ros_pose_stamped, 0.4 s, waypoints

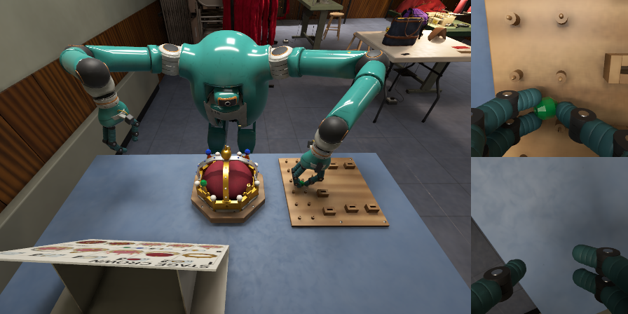R 495 -270 972, -1 0 -100, 94 -34 -1, 40, tips 0 -29 145, 12 28 146, -12 28 146. L 494 328 839, -2 -14 -99, -5 99 -13, 11, tips 0 14 145, 12 -15 146, -12 -14 146. Base. Camera 988 157 1421, -71 -10 -70, -12 99 -2
right_pose: {position: {x: 0.4948, y: -0.2696, z: 0.9722}, orientation: {x: -0.819, y: -0.573, z: 0.004, w: 0.001}}
right_gripper: {position: 0.0395}
right_thumb: {thumb_x: 0.0000, thumb_y: -0.0290, thumb_z: 0.1452}
right_index: {index_x: 0.0115, index_y: 0.0276, index_z: 0.1461}
right_middle: {middle_x: -0.0115, middle_y: 0.0277, middle_z: 0.1461}
left_pose: {position: {x: 0.4940, y: 0.3278, z: 0.8389}, orientation: {x: 0.025, y: -0.997, z: 0.067, w: 0.010}}
left_gripper: {position: 0.0110}
left_thumb: {thumb_x: 0.0000, thumb_y: 0.0137, thumb_z: 0.1452}
left_index: {index_x: 0.0115, index_y: -0.0148, index_z: 0.1462}
left_middle: {middle_x: -0.0115, middle_y: -0.0138, middle_z: 0.1463}
base: {forward: 0.0000, left: 0.0000, turn_left: 0.000}

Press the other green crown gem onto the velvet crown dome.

right_pose: {position: {x: 0.4944, y: -0.2696, z: 0.9723}, orientation: {x: -0.819, y: -0.573, z: 0.004, w: 0.001}}
right_gripper: {position: 0.0397}
right_thumb: {thumb_x: 0.0000, thumb_y: -0.0291, thumb_z: 0.1451}
right_index: {index_x: 0.0115, index_y: 0.0277, index_z: 0.1461}
right_middle: {middle_x: -0.0115, middle_y: 0.0279, middle_z: 0.1460}
left_pose: {position: {x: 0.4951, y: 0.3716, z: 0.8593}, orientation: {x: -0.036, y: -0.999, z: 0.027, w: -0.004}}
left_gripper: {position: 0.0000}
left_thumb: {thumb_x: 0.0000, thumb_y: 0.0053, thumb_z: 0.1422}
left_index: {index_x: 0.0115, index_y: -0.0078, index_z: 0.1436}
left_middle: {middle_x: -0.0115, middle_y: -0.0085, middle_z: 0.1444}
